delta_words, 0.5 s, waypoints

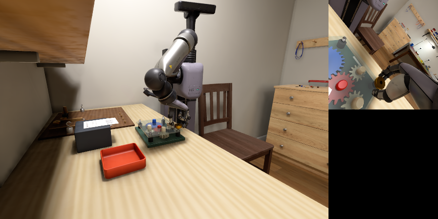R 51 204 547, 0 100 0, 88 0 48, 30, tips 12 18 104, 19 61 106, 5 61 105, -8 36 46. Base. Camera 1043, 0 25 97, 100 0 0

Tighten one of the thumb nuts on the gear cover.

R right 10 down 1 away 9 ccw 11 open 2t501498500i500501500m500500500r500498507 B500500500
